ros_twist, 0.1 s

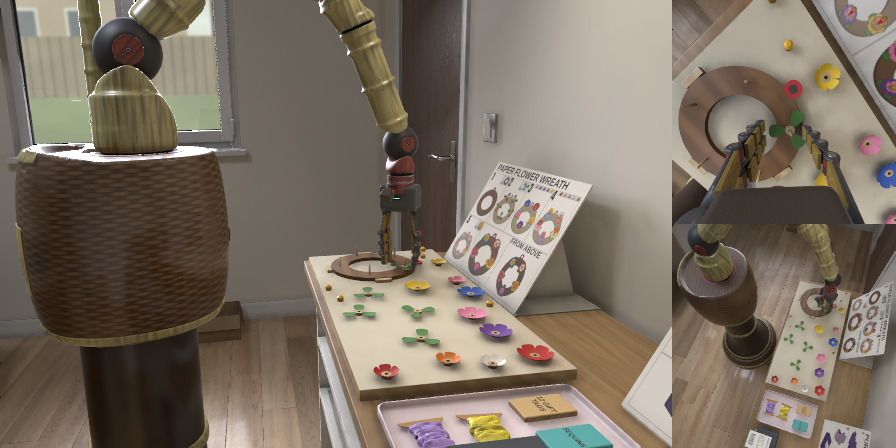R 622 -34 58, 1 0 -100, 63 -77 0, 60. Base. Camera -34 -1180 445, 38 90 -22, 92 -39 -2

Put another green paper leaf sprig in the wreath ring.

twist: {linear: {x: -0.043, y: -0.080, z: 0.121}, angular: {x: 0.00, y: 0.00, z: -0.17}}
gripper: {position: 0.060}
cmd_vel: {linear: {x: 0.000, y: 0.000}, angular: {z: 0.00}}
